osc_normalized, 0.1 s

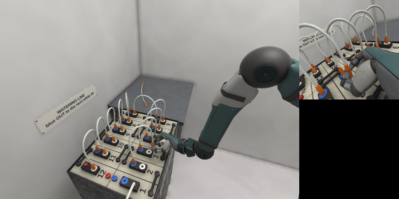R 592 296 926, 37 81 -45, 91 -41 0, 1, tips 20 34 106, 18 56 109, 6 45 63. Base. Camera 229 551 1479, 70 -47 -54, -57 -82 -1

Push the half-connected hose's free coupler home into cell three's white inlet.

[0.002, -0.002, -0.003, 0.003, -0.004, -0.006, 1.00, 0.000, 0.000, 0.000, 0.000, 0.000, 0.000, 0.000, 0.000, 0.000, 0.000, 0.000, 0.000]
